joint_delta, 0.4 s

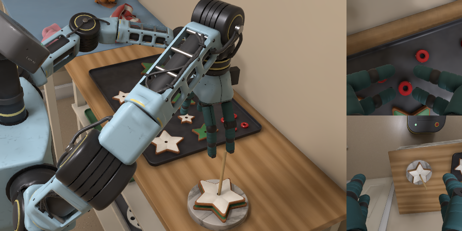R joints -17 145 50 75 140 -115 -60, 399 -258 370, 0 0 -100, 0 100 0, 112, tips 19 -66 131, 19 66 131, -19 66 131, -19 -66 131. L joints 106 38 -119 60 -72 52 -86, 696 296 36, 46 -12 -88, -24 -97 0, 21, tips 19 18 109, 19 -19 109, -19 -19 109, -19 19 109. Torso joints 553. Base. Camera 73 -852 912, 31 73 -61, 93 -37 4

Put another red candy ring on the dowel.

L476501496506490472507501t500500500i500500500m500500500r500500499 B500500500
